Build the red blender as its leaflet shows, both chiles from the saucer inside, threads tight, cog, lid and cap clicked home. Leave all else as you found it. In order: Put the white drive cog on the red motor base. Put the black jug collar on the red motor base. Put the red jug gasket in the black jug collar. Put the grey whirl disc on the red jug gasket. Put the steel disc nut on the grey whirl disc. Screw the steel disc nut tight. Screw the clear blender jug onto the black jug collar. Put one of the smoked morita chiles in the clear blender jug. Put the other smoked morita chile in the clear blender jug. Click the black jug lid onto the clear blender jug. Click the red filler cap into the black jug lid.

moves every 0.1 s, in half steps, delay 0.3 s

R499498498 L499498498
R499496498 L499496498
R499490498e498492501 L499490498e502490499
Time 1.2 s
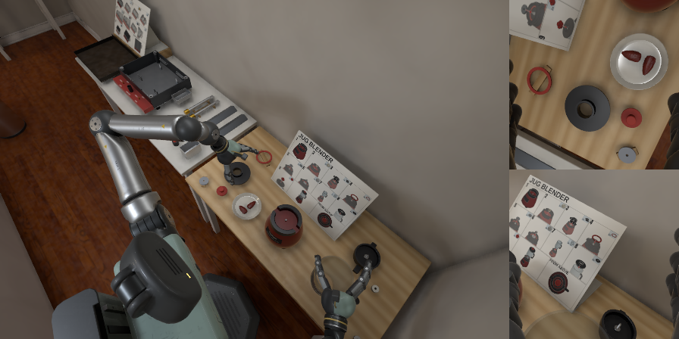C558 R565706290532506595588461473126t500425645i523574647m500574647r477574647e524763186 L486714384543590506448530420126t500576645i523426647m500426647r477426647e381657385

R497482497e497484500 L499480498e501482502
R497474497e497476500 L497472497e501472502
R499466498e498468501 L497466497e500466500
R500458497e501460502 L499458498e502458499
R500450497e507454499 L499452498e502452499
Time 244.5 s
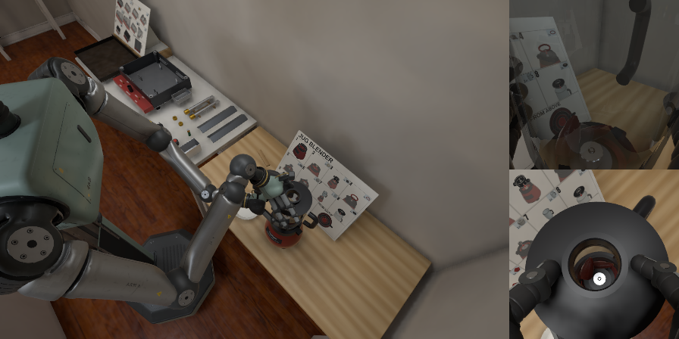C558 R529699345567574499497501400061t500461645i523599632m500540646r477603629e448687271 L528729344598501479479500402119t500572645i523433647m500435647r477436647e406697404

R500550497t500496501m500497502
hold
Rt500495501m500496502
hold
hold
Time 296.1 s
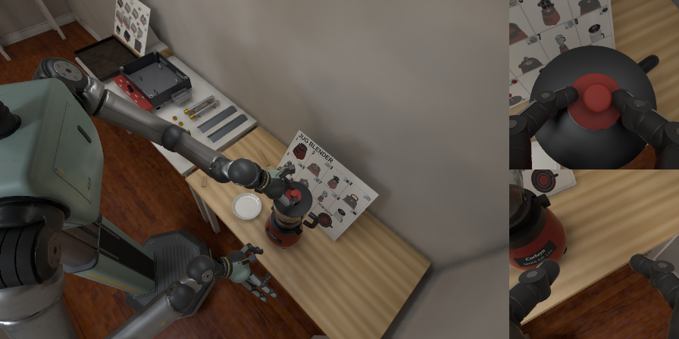C558 R505724294574564520526500404061t500460645i523603629m500539647r477602629e395690222 L529695343568573510515499401027t500523645i523397629m500479646r477398629e427683394

L458466518497502497500t500504500m500501500
L424486537495502494500t500492499m500503500
L408516553493502492500t500489498m500503499
L412536561493502492500
L419550565493504492500t500494499
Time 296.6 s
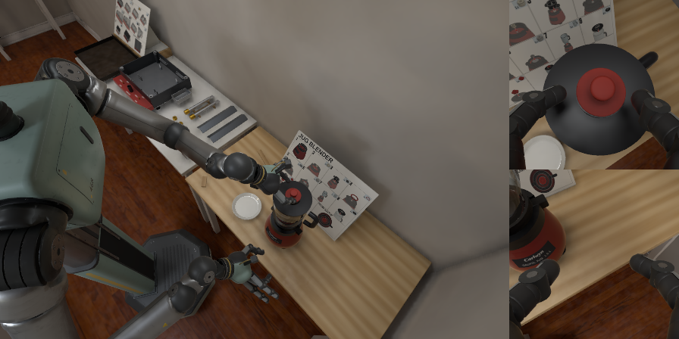C558 R506724293574564520526501404061t500460645i523603629m500539647r477602629e394690222 L523691346567573509515499401055t500542646i523397629m500469647r477398629e426683397

L427550566496502493500t500497500
L430548569499500493500
L433546575500500494500
L436546582502500496500
L442540585506498498500e409496563
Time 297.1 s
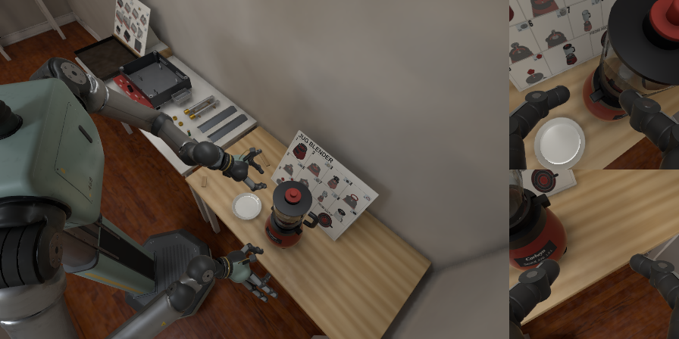C558 R505724294574564520526500404061t500460645i523603629m500539647r477602629e394690222 L502701363573569504512493401042t500531645i523397629m500471646r477398629e406693419

L447536589509496498500
L457532591509496498500
L466528586507498499500
L474522576507498499500
L480522560506496500500e450494509
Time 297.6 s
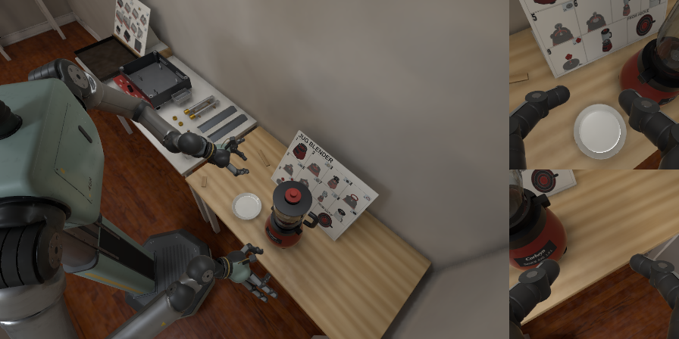C558 R505724294574564520526500404061t500460645i523603629m500539647r477602629e394690222 L486712385575566508514497401042t500531645i523397629m500471646r477398629e381693438

L491520542e474492510
L497514524503498500500e486496505
L498504507e496500501
Le501500502
hold
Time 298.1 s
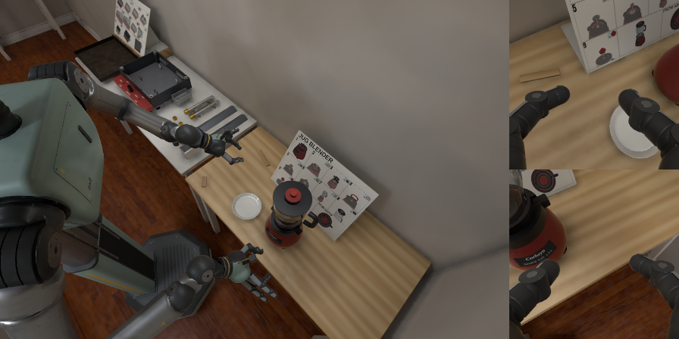C558 R505724294574564520526500404061t500460645i523603629m500539647r477602629e394690222 L482719402575565513516501401042t500531645i523397629m500471646r477398629e363693441

L497498500
hold
L499500498
hold
hold
hold
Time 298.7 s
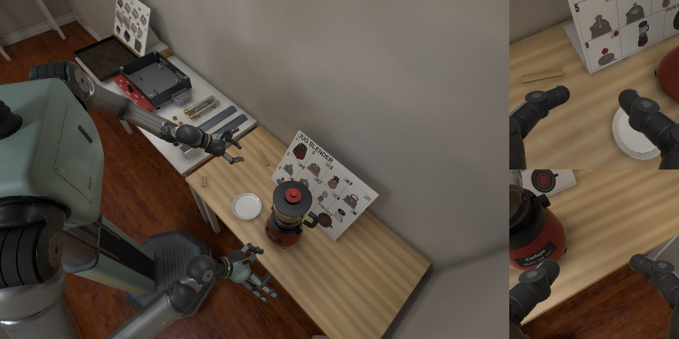C558 R505724294574564520526500404061t500460645i523603629m500539647r477602629e394690222 L482719402575565513516502401042t500531645i523397629m500471646r477398629e362692441

hold
hold
hold
hold
hold
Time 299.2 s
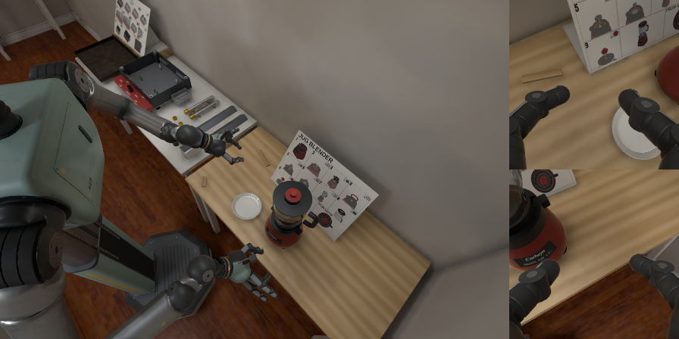C558 R505724294574564520526500404061t500460645i523603629m500539647r477602629e394690222 L482719402575565513516502401042t500531645i523397629m500471646r477398629e363692441

hold
hold
hold
hold
hold
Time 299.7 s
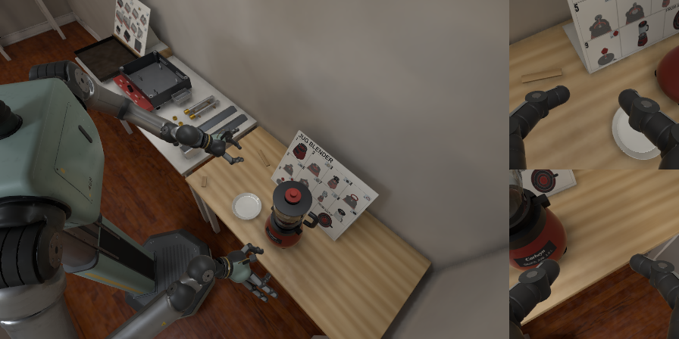C558 R505724294574564520526500404061t500460645i523603629m500539647r477602629e394690222 L482719402575565513516502401042t500531645i523397629m500471646r477398629e363692442

done
